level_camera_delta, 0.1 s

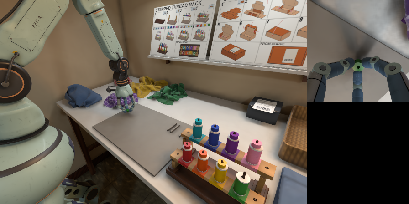R -179 410 730, 0 100 0, 69 0 72, 16, tips 0 -15 147, 14 8 146, -15 8 147. Base. Camera 1228, -4 46 89, 100 8 0

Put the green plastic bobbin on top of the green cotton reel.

R516479472500500500484t500509495i490494494m511494494 B500500500
